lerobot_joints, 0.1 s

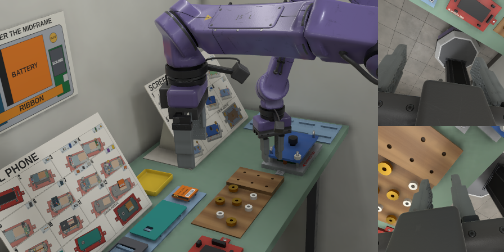R joints 141 1 5 122 -6 -23 84, 415 -220 105, 0 -1 -100, -90 -44 0, 30. L joints 152 36 33 89 -12 -102 57, 518 277 394, 0 0 -100, 0 -100 0, 94. Torso joints 795. Base. Camera 328 1031 803, 22 -88 -43, -97 -21 -7
{"right_j1.pos": 141.2, "right_j2.pos": 0.5, "right_j3.pos": 4.9, "right_j4.pos": 121.7, "right_j5.pos": -5.7, "right_j6.pos": -22.8, "right_j7.pos": 83.7, "right_grip.pos": 32, "left_j1.pos": 152.0, "left_j2.pos": 35.9, "left_j3.pos": 33.0, "left_j4.pos": 89.0, "left_j5.pos": -12.5, "left_j6.pos": -101.6, "left_j7.pos": 57.3, "left_grip.pos": 100, "t1.pos": 795.5, "forward.pos": 0.0, "left.pos": 0.0, "turn_left.pos": 0.0}

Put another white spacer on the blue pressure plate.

{"right_j1.pos": 133.1, "right_j2.pos": -6.2, "right_j3.pos": 10.2, "right_j4.pos": 110.2, "right_j5.pos": -2.0, "right_j6.pos": -26.1, "right_j7.pos": 89.6, "right_grip.pos": 32, "left_j1.pos": 151.9, "left_j2.pos": 35.9, "left_j3.pos": 33.1, "left_j4.pos": 88.8, "left_j5.pos": -12.4, "left_j6.pos": -101.7, "left_j7.pos": 57.2, "left_grip.pos": 100, "t1.pos": 795.3, "forward.pos": 0.0, "left.pos": 0.0, "turn_left.pos": 0.0}
